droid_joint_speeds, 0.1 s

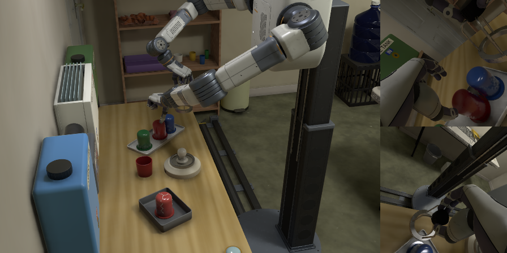R joints 63 62 -92 101 104 -87 -124, 352 -306 952, 0 0 -100, -94 34 0, 25, tips 15 26 124, 23 67 125, 6 65 125, -10 43 56, -22 42 51. L joints 60 -3 -111 67 4 -14 59, 478 -241 880, 25 -28 -93, -21 92 -33, 70, tips 15 -4 125, 24 -89 126, 6 -89 126, -10 -40 66, -21 -39 59. Torso joints 857. Base. Camera 649 1356 1754, -16 -85 -51, -98 20 -2

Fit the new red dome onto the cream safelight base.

[0.00, -0.01, 0.00, 0.00, 0.00, 0.00, 0.01, 0.90, 0.000, 0.000, 0.000, 0.000, 0.000, 0.000, 0.000, 0.000, 0.000, 0.000, 0.000, 0.000, 0.000, 0.000, 0.000, -0.36, -0.02, 0.27, -0.32, 0.19, 0.17, -0.62, 0.27, 0.000, 0.000, 0.000, 0.000, 0.000, 0.000, 0.000, 0.000, 0.000, 0.000, 0.000, 0.000, 0.000, 0.000, 0.000, 0.000, 0.000, 0.000, 0.00]
